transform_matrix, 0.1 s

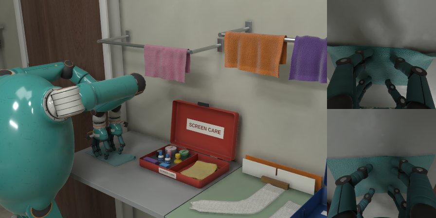R 355 7 17, 2 3 -100, 4 100 3, 39, tips 0 -29 145, 12 27 146, -12 27 147. L 438 -2 18, -1 2 -100, -5 -100 -2, 38, tips 0 28 145, 12 -27 147, -12 -27 147. Base. Camera -823 -1491 846, 70 64 -31, 67 -74 -4
right matrix: -0.999 0.041 0.024 0.355 0.042 0.999 0.026 0.007 -0.023 0.027 -0.999 0.017; gripper: 0.039; thumb: 0.000 -0.029 0.145; index: 0.012 0.027 0.146; middle: -0.012 0.027 0.147
left matrix: 0.999 -0.049 -0.010 0.438 -0.049 -0.999 0.022 -0.002 -0.011 -0.022 -1.000 0.018; gripper: 0.038; thumb: 0.000 0.028 0.145; index: 0.012 -0.027 0.147; middle: -0.012 -0.027 0.147
base: 0.000 0.000 0.000

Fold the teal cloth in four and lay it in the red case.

right matrix: -0.999 0.041 0.024 0.355 0.041 0.999 0.030 0.007 -0.022 0.031 -0.999 0.014; gripper: 0.031; thumb: 0.000 -0.025 0.145; index: 0.012 0.023 0.146; middle: -0.012 0.023 0.147
left matrix: 0.999 -0.049 -0.011 0.438 -0.049 -0.998 0.032 0.000 -0.013 -0.031 -0.999 0.015; gripper: 0.029; thumb: 0.000 0.024 0.146; index: 0.012 -0.023 0.147; middle: -0.012 -0.022 0.147
